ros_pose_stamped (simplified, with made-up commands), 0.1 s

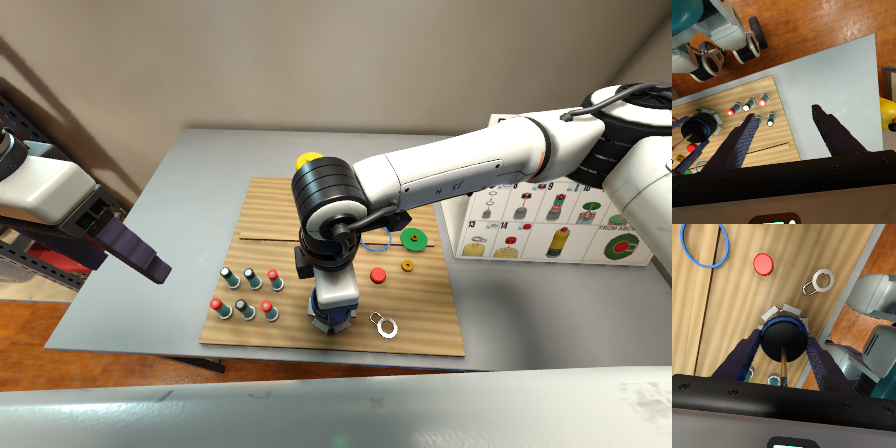R 300 -1 885, 0 0 -100, -99 -13 0, 71. L 300 264 1024, 0 -1 -100, 24 97 0, 86. Base. Head -2 55. Camera 142 -3 1327, 57 -2 -82, -4 -100 0
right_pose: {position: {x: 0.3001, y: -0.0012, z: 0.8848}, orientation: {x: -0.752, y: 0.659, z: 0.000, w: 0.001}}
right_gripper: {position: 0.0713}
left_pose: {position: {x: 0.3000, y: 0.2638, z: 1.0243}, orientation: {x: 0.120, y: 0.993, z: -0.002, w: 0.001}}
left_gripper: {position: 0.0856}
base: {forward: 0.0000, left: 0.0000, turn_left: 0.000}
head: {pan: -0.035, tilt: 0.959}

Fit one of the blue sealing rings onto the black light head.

right_pose: {position: {x: 0.3000, y: -0.0012, z: 0.8820}, orientation: {x: -0.751, y: 0.660, z: 0.001, w: 0.002}}
right_gripper: {position: 0.0615}
left_pose: {position: {x: 0.2998, y: 0.2639, z: 1.0245}, orientation: {x: 0.120, y: 0.993, z: -0.002, w: 0.001}}
head: {pan: -0.033, tilt: 0.958}
